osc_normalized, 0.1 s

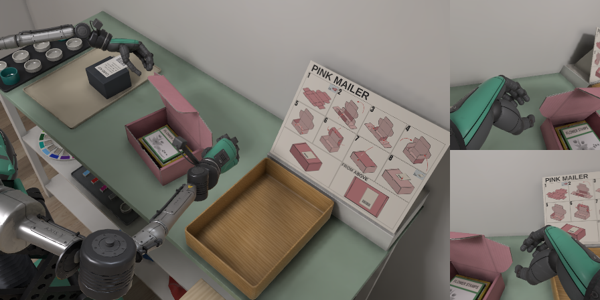R 586 -186 986, 21 71 -67, 96 -4 26, 33, tips 15 25 124, 21 69 125, 4 76 125, -13 70 122, -27 73 109. L 589 237 974, 9 -76 -65, -99 -10 -3, 28, tips 15 -26 124, 21 -68 125, 4 -69 125, -13 -70 122, -27 -72 109. Base. Camera 127 -914 1947, 37 55 -75, 83 -56 0

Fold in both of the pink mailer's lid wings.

[0.049, -0.024, -0.018, 0.095, 0.132, -0.037, 0.50, -0.001, -0.007, 0.002, 0.000, 0.000, 0.000, 0.000, -0.014, 0.001, 0.000, 0.000, 0.000, 0.000, 0.000, 0.000, 0.008, -0.001, 0.003, -0.017, 0.004, 0.008, 0.37, 0.000, 0.000, 0.000, 0.000, 0.000, 0.000, 0.000, 0.000, 0.000, 0.000, 0.000, 0.000, 0.000, 0.000, 0.000, 0.000, 0.000, 0.000]
